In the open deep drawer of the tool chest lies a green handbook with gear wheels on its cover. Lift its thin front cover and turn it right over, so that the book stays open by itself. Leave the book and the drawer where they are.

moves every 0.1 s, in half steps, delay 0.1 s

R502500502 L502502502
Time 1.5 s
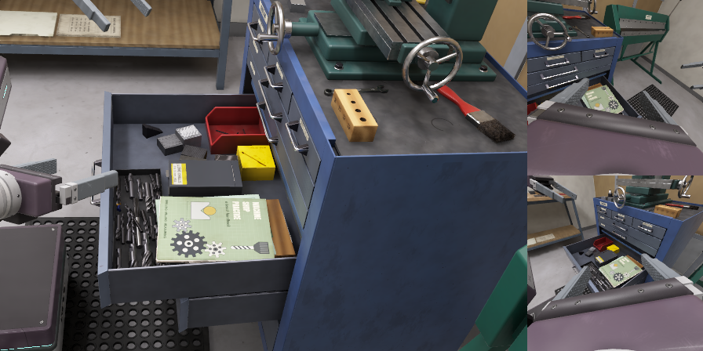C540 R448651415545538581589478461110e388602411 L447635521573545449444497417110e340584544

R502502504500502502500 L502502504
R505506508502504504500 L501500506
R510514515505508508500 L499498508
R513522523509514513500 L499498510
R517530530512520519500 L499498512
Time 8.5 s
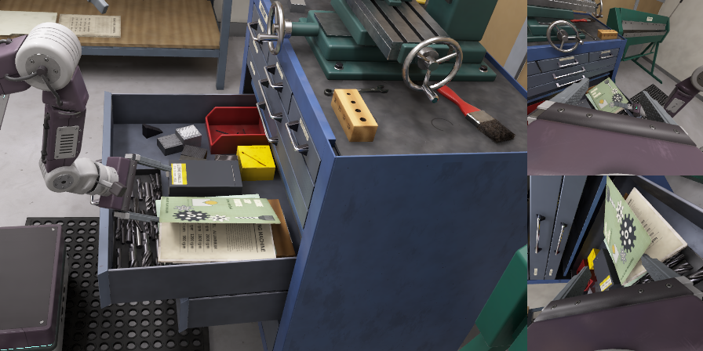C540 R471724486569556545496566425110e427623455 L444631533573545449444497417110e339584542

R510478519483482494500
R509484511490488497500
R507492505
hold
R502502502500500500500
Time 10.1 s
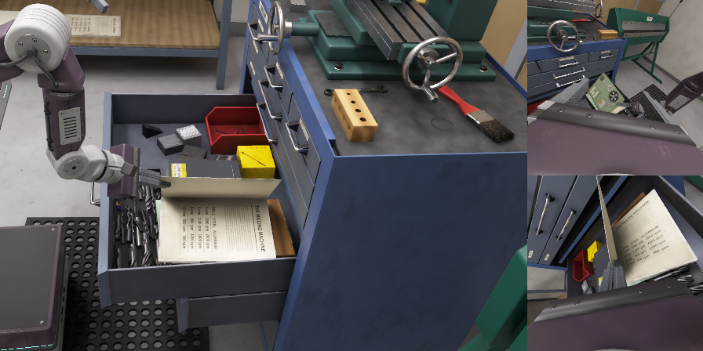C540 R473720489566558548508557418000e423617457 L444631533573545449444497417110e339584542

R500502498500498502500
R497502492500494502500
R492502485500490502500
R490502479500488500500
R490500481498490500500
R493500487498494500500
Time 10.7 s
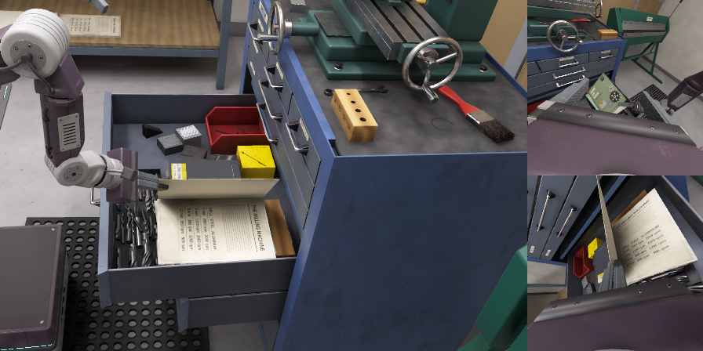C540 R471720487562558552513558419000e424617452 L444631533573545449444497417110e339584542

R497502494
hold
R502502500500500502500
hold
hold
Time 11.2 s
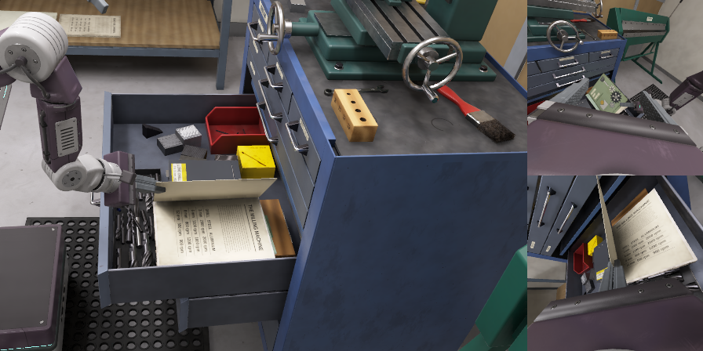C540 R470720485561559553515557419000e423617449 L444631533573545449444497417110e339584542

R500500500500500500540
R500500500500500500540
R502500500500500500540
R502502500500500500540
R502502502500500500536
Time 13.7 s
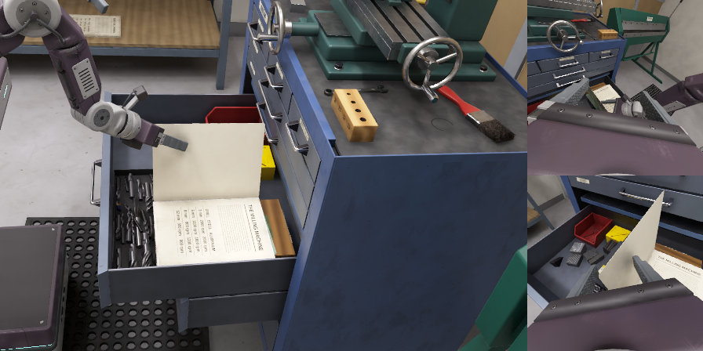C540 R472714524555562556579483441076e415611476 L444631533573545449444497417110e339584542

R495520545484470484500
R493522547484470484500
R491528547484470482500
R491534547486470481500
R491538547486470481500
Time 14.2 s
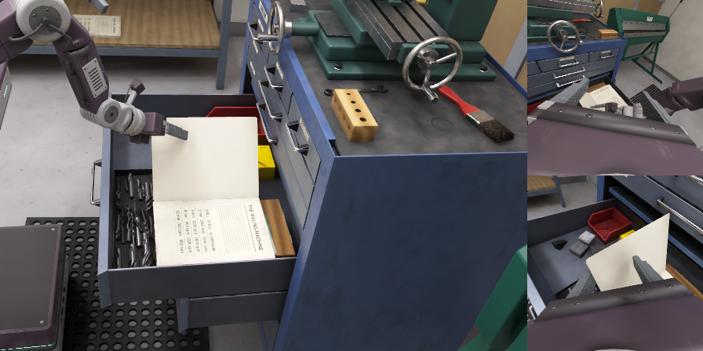C540 R469720536549563560587462469076e416617483 L444631533573545449444497417110e339584542

R489542545486470479500
R488550542486472479500
R488554540486472479500
R489556531488474481500
R491552525490478485500
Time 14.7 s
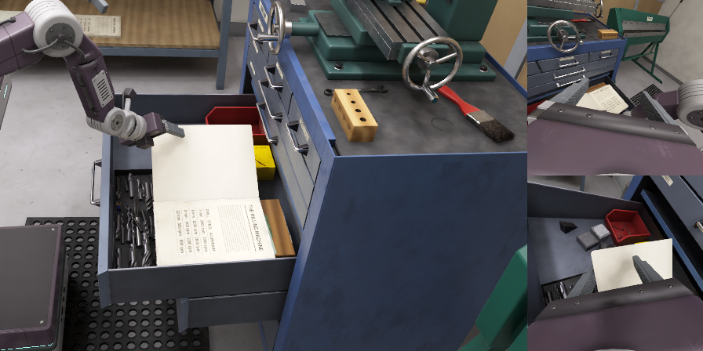C540 R466732548544563564583444498076e418628491 L444631533573545449444497417110e339584542

R494538515493484489500
R497524508495490492500
R498512504
hold
R502502500
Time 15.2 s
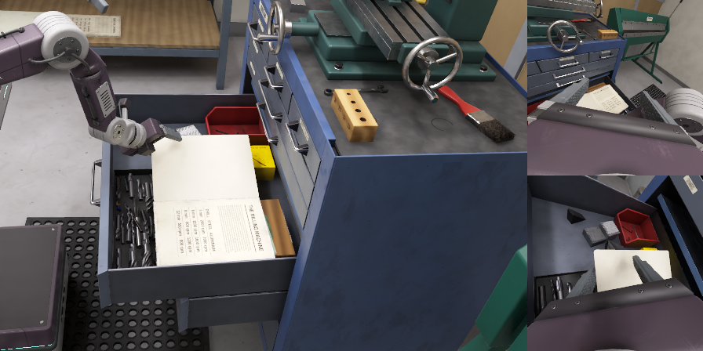C540 R465739551542563565578438510076e419637494 L444631533573545449444497417110e339584542

hold
R502502498500500500534
R498504498
R494504497
R491498491
R490484483
R483464472
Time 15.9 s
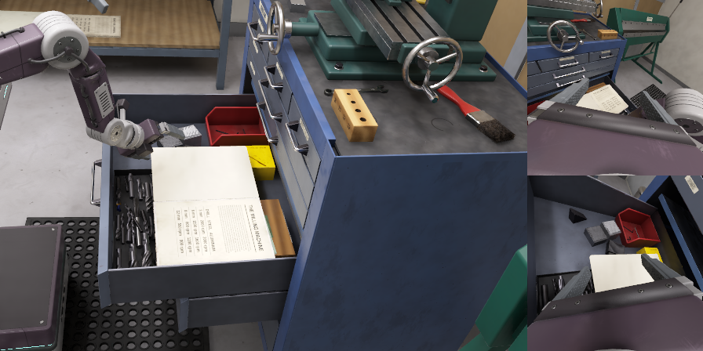C540 R463739550542563565578438510110e419636494 L444631533573545449444497417110e339584542

R476448462
R475436458
R477430458
R480428464
R480432468
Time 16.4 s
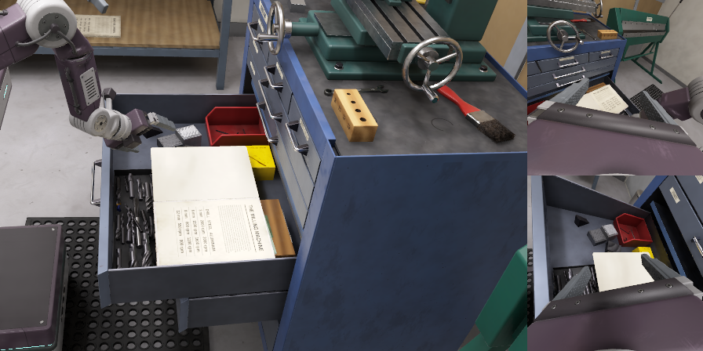C540 R457725541543563565578438509110e416621488 L444631533573545449444497417110e339584542

R487448477
R493466487
R499486494
R502496498
hold
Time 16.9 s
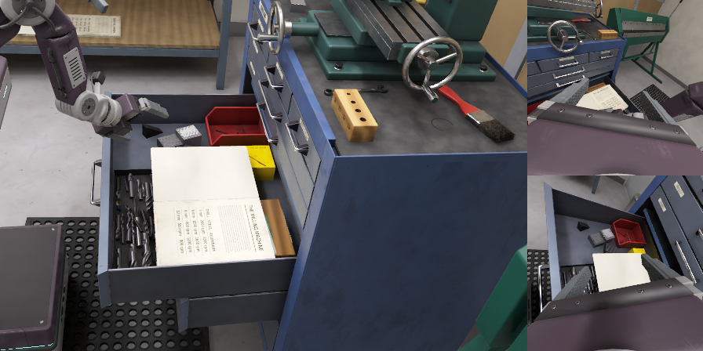C540 R454713535542563565578438509110e410609482 L444631533573545449444497417110e339584542

hold
hold
hold
hold
hold
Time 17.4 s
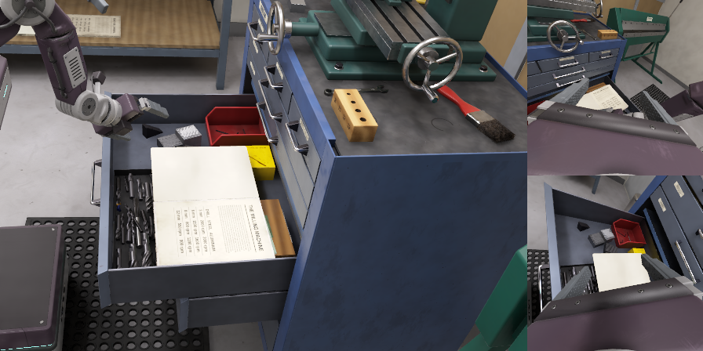C540 R454713535542563565578438510110e410609482 L444631533573545449444497417110e339584542

hold
hold
hold
hold
hold
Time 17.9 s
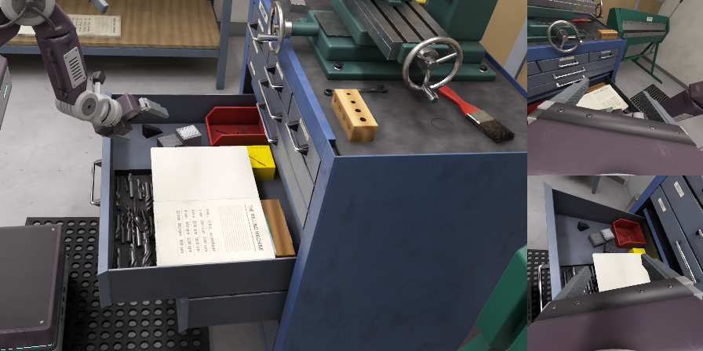C540 R454713535542563565578438510110e410609482 L444631533573545449444497417110e339584542

done
